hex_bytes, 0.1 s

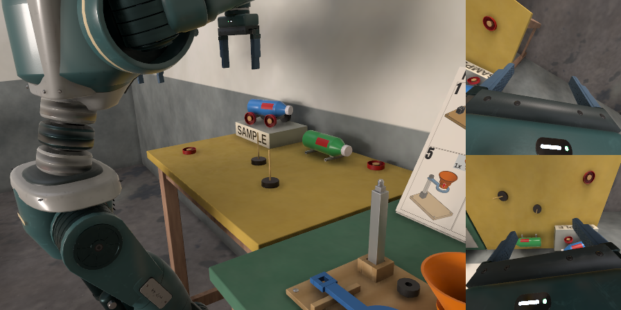R 14 78 1019, 0 100 0, -64 0 77, 110. L -294 136 1321, 6 100 -1, -73 5 68, 110. Base. Camera 353, -2 31 95, 100 6 0

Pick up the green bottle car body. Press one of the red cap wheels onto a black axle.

80080080080080080000082282B82C83680E7C5000800800800
